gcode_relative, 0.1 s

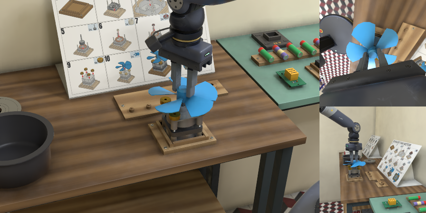R 502 -50 135, 0 -1 -100, 100 -2 0, 28. Base. Camera -61 797 772, 49 -66 -56, -80 -60 1

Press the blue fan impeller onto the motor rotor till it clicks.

G91 G1 X-0.2 Y0.0 Z-2.5 A0.0 B0.0 C0.0 S1.3
